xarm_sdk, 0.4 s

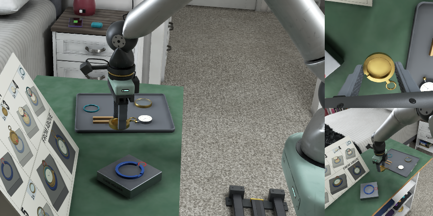R 566 -77 82, 0 0 -100, 31 -95 0, 53. Base. Camera 441 1099 708, 1 -90 -45, -100 -5 6
arm.set_servo_cartesian([566.2, -77.1, 82.3, 179.9, -0.1, 18.1])
arm.set_gripper_position(412)
base.move(0.0, 0.0, 0.0)

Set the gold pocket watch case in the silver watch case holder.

arm.set_servo_cartesian([532.1, 35.7, 86.8, 180.1, 0.1, 23.8])
arm.set_gripper_position(366)
